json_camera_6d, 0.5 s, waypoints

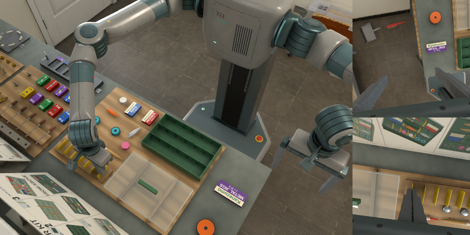R -271 192 1097, 1 57 82, -83 -46 33, 1. L 344 164 850, 1 57 82, -82 -46 34, 128. Base. Camera 1053, -1 -57 -82
{"right": {"position": [-0.271, 0.192, 1.097], "rotation": [-0.562, 0.682, -0.468, -0.827, -0.456, 0.330], "gripper": 0.001}, "left": {"position": [0.344, 0.164, 0.850], "rotation": [-0.574, 0.676, -0.462, -0.819, -0.464, 0.339], "gripper": 0.128}, "base": [0.000, 0.000, 0.000]}

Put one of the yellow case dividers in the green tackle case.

{"right": {"position": [-0.219, 0.144, 1.068], "rotation": [-0.563, 0.681, -0.469, -0.827, -0.455, 0.331], "gripper": 0.000}, "left": {"position": [0.345, 0.164, 0.850], "rotation": [-0.574, 0.675, -0.463, -0.819, -0.463, 0.340], "gripper": 0.128}, "base": [0.000, 0.000, 0.001]}
